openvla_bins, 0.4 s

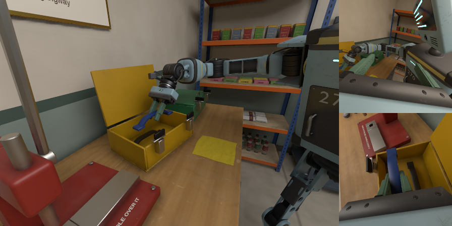R -63 14 596, -38 90 -20, -79 -21 57, 24. L 335 -176 188, 8 -32 95, 100 6 -6, 110. Camera 390, -2 -92 -38

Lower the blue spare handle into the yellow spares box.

126 128 137 128 130 129 2 128 128 128 128 128 128 255
